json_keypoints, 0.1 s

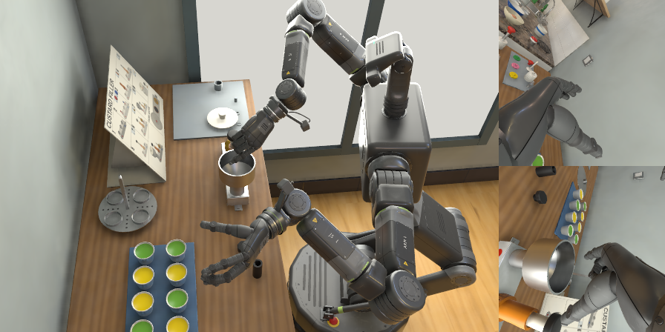R 466 76 211, 69 -12 -71, 18 98 0, 75, tips 15 -14 122, 16 106 123, 6 46 83, -11 41 78, -22 42 82. L 475 559 400, 98 19 2, 19 -98 3, 96, tips 15 12 123, 21 -106 124, 4 -106 125, -13 -107 122, -28 -104 102. Base. Camera 342 1149 1302, 6 -68 -73, -99 -10 1
{"right": {"points": [382.9, 90.8, 296.7, 457.7, 29.3, 211.4, 474.5, 123.0, 211.6], "thumb": [15.4, -13.9, 122.4], "index": [15.7, 106.4, 123.4], "middle": [6.1, 46.1, 82.7], "ring": [-10.9, 41.3, 77.8], "little": [-22.3, 41.9, 81.5]}, "left": {"points": [357.5, 536.9, 397.2, 486.2, 502.2, 401.1, 464.7, 616.2, 398.0], "thumb": [15.1, 12.0, 123.1], "index": [21.1, -105.7, 124.2], "middle": [4.0, -106.2, 125.3], "ring": [-12.5, -106.9, 121.5], "little": [-28.1, -104.4, 102.2]}, "base": [0.0, 0.0, 0.000]}

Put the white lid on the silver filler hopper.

{"right": {"points": [382.9, 91.0, 296.7, 457.9, 30.9, 211.3, 474.1, 121.8, 211.5], "thumb": [15.2, -12.4, 123.3], "index": [15.4, 105.4, 123.7], "middle": [6.1, 44.1, 75.7], "ring": [-10.6, 40.4, 66.7], "little": [-21.4, 37.7, 63.6]}, "left": {"points": [357.5, 537.0, 396.9, 486.2, 502.4, 401.0, 464.7, 616.3, 397.9], "thumb": [15.0, 11.9, 123.1]}, "base": [-0.1, 0.0, 0.000]}
